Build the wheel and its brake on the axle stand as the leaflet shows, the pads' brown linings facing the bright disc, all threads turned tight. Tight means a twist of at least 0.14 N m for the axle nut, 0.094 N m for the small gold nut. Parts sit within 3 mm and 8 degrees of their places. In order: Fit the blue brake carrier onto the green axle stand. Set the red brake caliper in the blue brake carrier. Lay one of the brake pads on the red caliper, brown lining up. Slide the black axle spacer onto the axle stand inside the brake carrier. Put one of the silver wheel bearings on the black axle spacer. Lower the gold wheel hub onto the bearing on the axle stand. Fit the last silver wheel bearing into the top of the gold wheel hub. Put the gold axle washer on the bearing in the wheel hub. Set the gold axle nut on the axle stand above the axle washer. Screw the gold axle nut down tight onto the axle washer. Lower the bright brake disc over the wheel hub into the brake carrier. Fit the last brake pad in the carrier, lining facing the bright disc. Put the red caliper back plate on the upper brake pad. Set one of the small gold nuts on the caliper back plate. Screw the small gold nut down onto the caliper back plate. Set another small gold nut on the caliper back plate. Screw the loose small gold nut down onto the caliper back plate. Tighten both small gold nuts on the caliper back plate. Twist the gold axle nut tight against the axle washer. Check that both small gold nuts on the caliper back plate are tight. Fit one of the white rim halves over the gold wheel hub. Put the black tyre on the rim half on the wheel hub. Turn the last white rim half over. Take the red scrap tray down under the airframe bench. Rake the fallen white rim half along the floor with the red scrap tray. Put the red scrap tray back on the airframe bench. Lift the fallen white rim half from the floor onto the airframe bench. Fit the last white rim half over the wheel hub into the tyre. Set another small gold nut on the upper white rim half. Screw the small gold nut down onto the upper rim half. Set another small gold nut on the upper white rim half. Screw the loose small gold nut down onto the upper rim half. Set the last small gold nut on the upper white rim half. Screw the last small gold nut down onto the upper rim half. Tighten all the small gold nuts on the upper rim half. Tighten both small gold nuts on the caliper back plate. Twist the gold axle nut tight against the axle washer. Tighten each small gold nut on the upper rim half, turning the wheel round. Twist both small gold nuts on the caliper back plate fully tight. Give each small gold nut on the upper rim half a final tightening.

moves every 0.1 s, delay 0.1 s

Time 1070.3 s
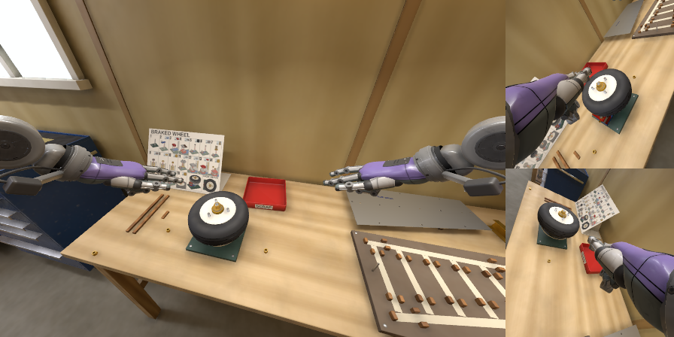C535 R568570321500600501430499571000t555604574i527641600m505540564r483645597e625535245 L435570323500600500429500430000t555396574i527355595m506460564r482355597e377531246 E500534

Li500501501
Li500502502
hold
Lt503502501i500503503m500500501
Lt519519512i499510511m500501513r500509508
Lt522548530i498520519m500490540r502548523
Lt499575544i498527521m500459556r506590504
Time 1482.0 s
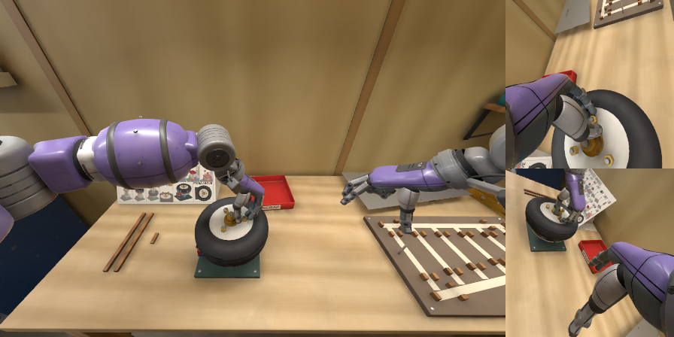C535 R568568314500600500429500571096t515488623i523606624m506606625r490540566e619558245 L496586327478597486421474444019t519471625i523437625m506436625r490460566e417529295 E500534

Lt498497500i501500501m500503500
Lt499495500i500503501m500505500
Lt499495500i500504501m500505500
Lt500495500i500505500m500505500
Lt500495500i500506500m500500499
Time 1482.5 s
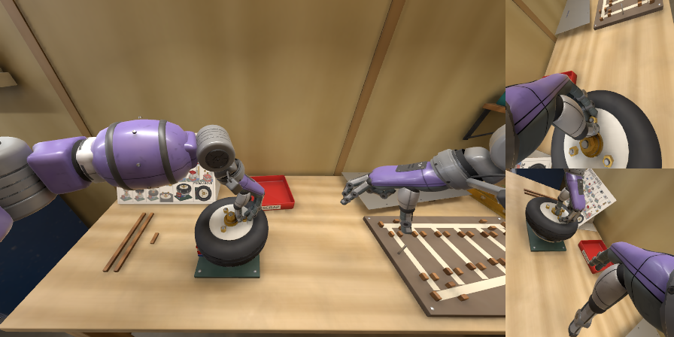C535 R568568314500600500429500571096t515488623i523606624m506606625r490540566e619558245 L496586327479597486421475444011t515466625i523441626m506440626r490460566e417529295 E500534

Lt500494500i500506500m500499500
L500502500t500493499i500501499
Lt500493499i500502499m500501500
Lt501492497i499505498m500503498r500500499
Lt501487496i498508498m500505498r500500497
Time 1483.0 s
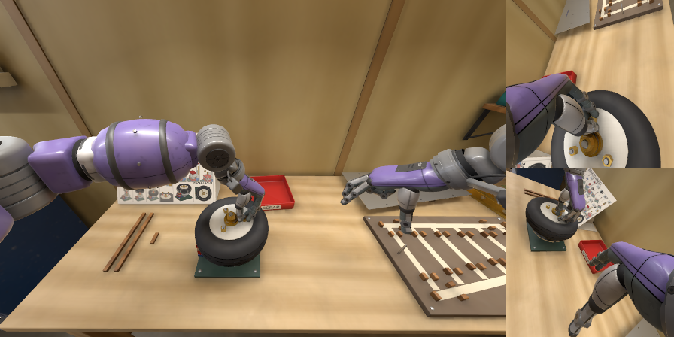C535 R568568314500600500429500571096t515488623i523606624m506606625r490540566e619558245 L496586327479597486421474444007t515464626i524444626m506440626r490460566e417529295 E500534

Lt502484494i498510497m500508497
Lr500500497
Lr500500497
L499502500500501500500t502483493i497509496m499509496r500500497
L500502500500506500500t503473488i496514494m499514493r500500497
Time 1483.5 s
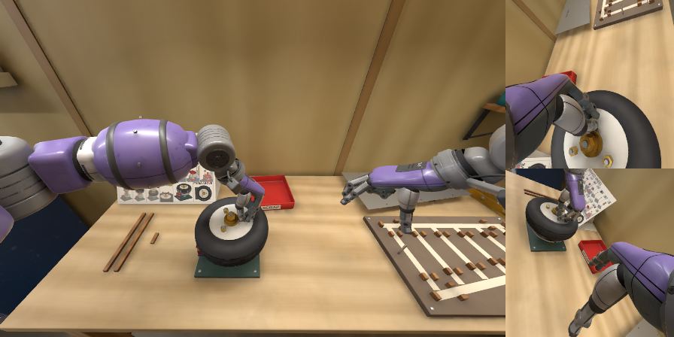C535 R568568314500600500429500571096t515488623i523606624m506606625r490540566e619558245 L496586327479597486421474444002t515461624i525447626m507441625r490460562e417529295 E500534

L500502500499514500500t504469484i495516492m499516491r500499497
L500502500499526500500t504469484i495514493m499517491
L500502499500535500500t503470485i496510495r500499498
L500503499500543500500i497511494m499519490r500499498e509505504
L499503500499543500500
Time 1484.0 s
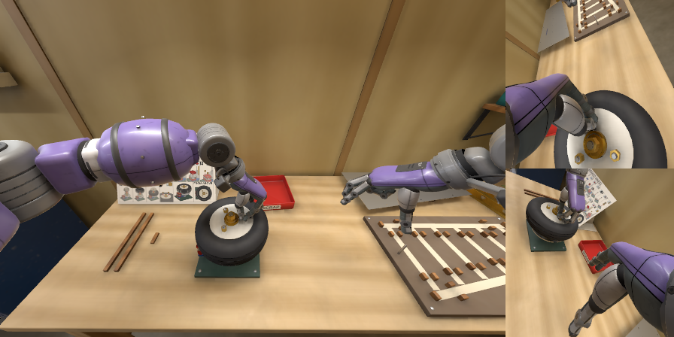C535 R568568314500600500429500571096t515488623i523606624m506606625r490540566e619558245 L496586327475597493407474472000t513459624i520453623m505440626r490459558e418531295 E500534

L500503500499528500500t503472485i497508496r500499499
Lt502472486i496506497
L501502500
Li496510495
Lt502479490i497507496m501514493
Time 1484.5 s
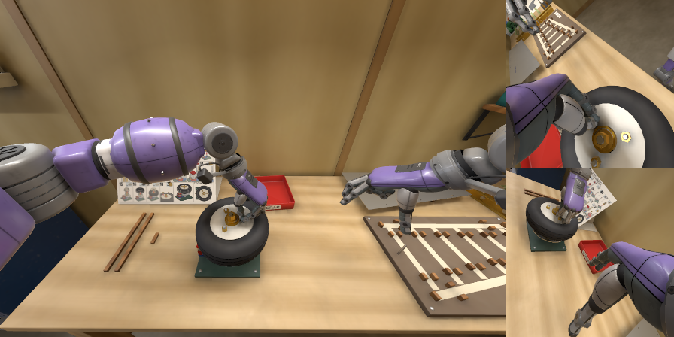C535 R568568314500600500429500571096t515488623i523606624m506606625r490540566e619558245 L496586327475597503404474511000t515458623i523454623m504440626r490457556e421533297 E500534

Lt500493497i498503499m501505498
L501502501500501500500t500501500i499499500m500499500
Lt500501500i500499500m500498500
Lt501501500i500497500m499497500
L501502500t501501500m499497500
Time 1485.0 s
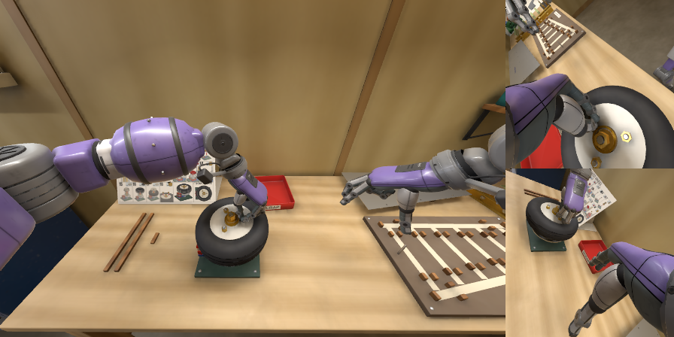C535 R568568314500600500429500571096t515488623i523606624m506606625r490540566e619558245 L496586327474597504404474511000t514461624i523454623m504439625r490457556e421533297 E500534

Lt502506500i501491501m500495500r500501501
Lt502509500i501485502m501495500r500501505
Lt502511500i502480502m502496500r500501505
Lt501510501i500488502m502497501r500501506
Lt500510502i500495502r500501505
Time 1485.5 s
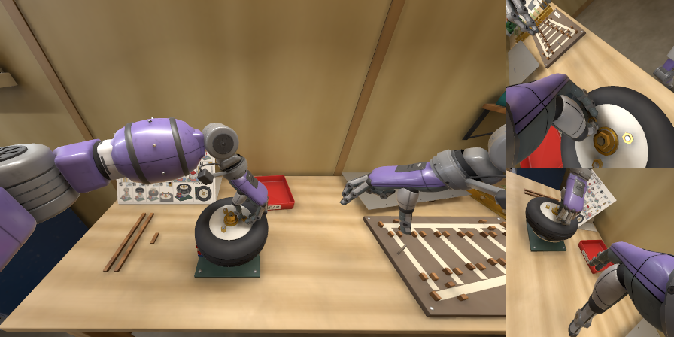C535 R568568314500600500429500571096t515488623i523606624m506606625r490540566e619558245 L496587327474597504404474512014t515466623i524440624m505435625r490459560e421533297 E500534

Lt500503501m502499500r500501504
Lt500503501i500498501m501499500
hold
Lt499502501
Lm500500501
L499502501500497501500
L498500503500479501500
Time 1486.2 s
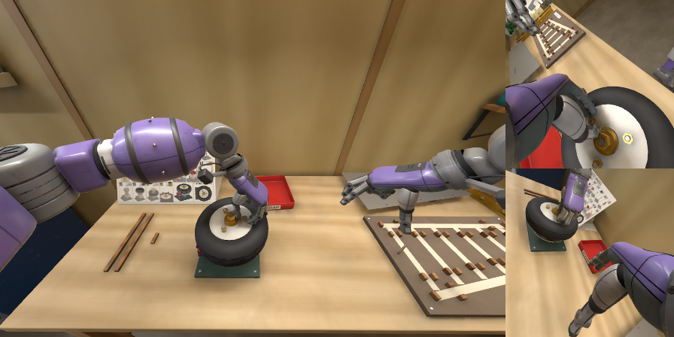C535 R568568314500600500429500571096t515488623i523606624m506606625r490540566e619558245 L496586327475597504404474512020t515470624i524437625m507433625r490460566e421533297 E500534

L498499504500459500500t500503501i500497501
L498499504500449499500m499499500e489489495
L499500503500446499500e493488497
L498502502500447500500m500502499
L499503501500451500500m500503500
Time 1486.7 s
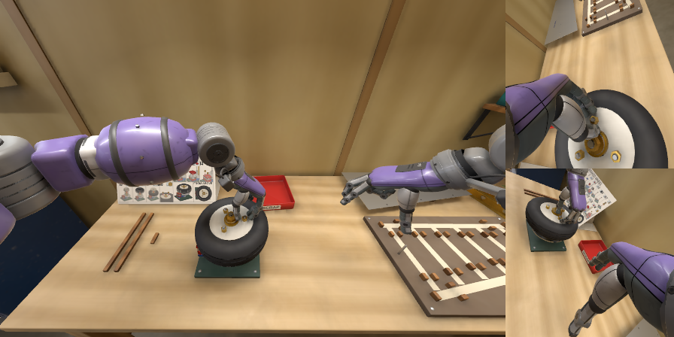C535 R568568314500600500429500571096t515488623i523606624m506606625r490540566e619558245 L496586328478597487418474449022t515471625i523435626m506433626r490460566e418529295 E500534

L499503501500467500500t500499500
L500503500500487500500t500498499
hold
hold
Lt500497500i501501500m500503500
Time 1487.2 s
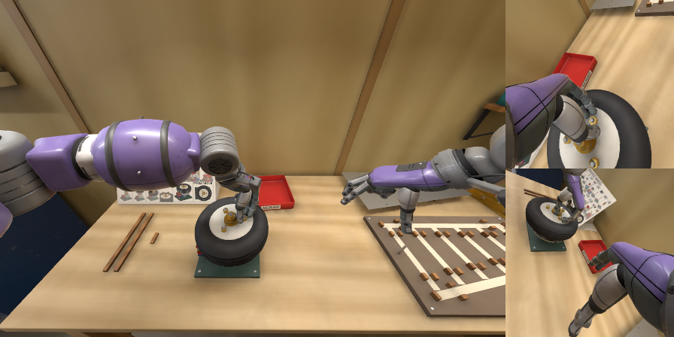C535 R568567314500600500429500571096t515488623i523606624m506606625r490540566e619558245 L496586328487597478450475417019t515471624i523438625m506436625r490460566e418528295 E500534

Lt500496500i501504500m500505500
Lt500496500i500504500m500505500
Lt500496500i500504500m500505500
Lt500496500i500504500m500505499
Lt500496500i500499500m500506499
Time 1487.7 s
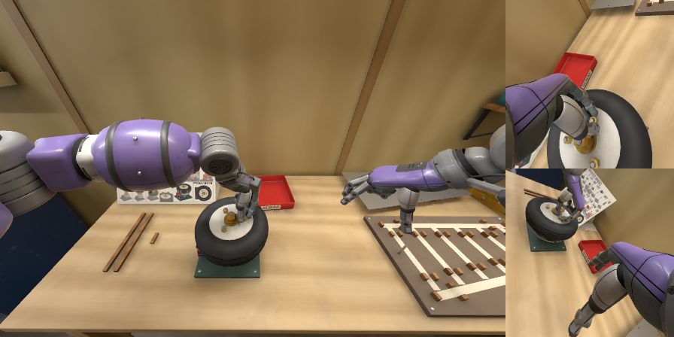C535 R568567314500600500429500571096t515488623i523606624m506606625r490540566e619558245 L496586328487597479450475417009t515466624i524442625m506443626r490460566e418528295 E500534

Lt500501500m500505500
Lt500497499i499502500m500501500
Lt500492498i499505499m500502498r500500499
Lt501488496i499507498m500504497r500500497
L500501500500500500500t501488496m500505497
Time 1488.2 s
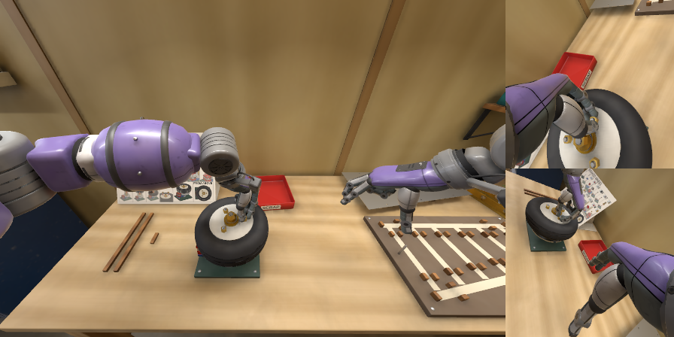C535 R568567314500600500429500571096t515488623i523606624m506606625r490540566e619558245 L496586328487597478450475417003t515463624i523444625m506446625r490460565e418528295 E500534

Lt502488496i499507498m500506497r500500497
Lr500500497
hold
Lr500500497
L500501499500502500500t502484494i498507497m499507497
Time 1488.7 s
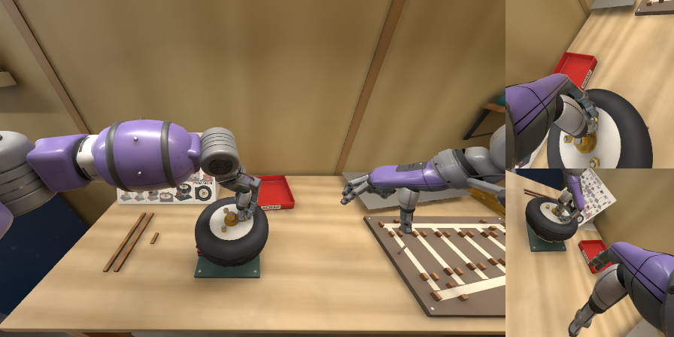C535 R568567314500600500429500571096t515488623i523606624m506606625r490540566e619558245 L496586328487597479450475417002t515462624i524445625m506446625r490460560e418528295 E500534

L501501499499510500500t504474488i497513494m499512493r500499498
L501501498499521500500t505469484i496516492m499514491r500499498
L502501498500534500500t505469484i496517492m498515491e498501499
L501500498500544500500i496516493m500514492r500499499
L501500499500551500500t504471485m501506497r500499499
